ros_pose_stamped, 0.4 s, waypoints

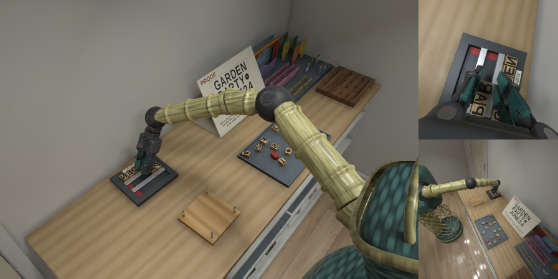R 959 -106 79, -1 42 -91, 100 3 0, 31. Base. Camera 124 343 1149, 50 -50 -71, -70 -71 1
pose: {position: {x: 0.9586, y: -0.1056, z: 0.0785}, orientation: {x: -0.680, y: -0.700, z: -0.151, w: 0.156}}
gripper: {position: 0.0310}
base: {forward: 0.0000, left: 0.0000, turn_left: 0.000}

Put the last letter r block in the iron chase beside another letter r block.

pose: {position: {x: 0.9576, y: -0.1072, z: 0.0583}, orientation: {x: -0.677, y: -0.703, z: -0.153, w: 0.156}}
gripper: {position: 0.0232}
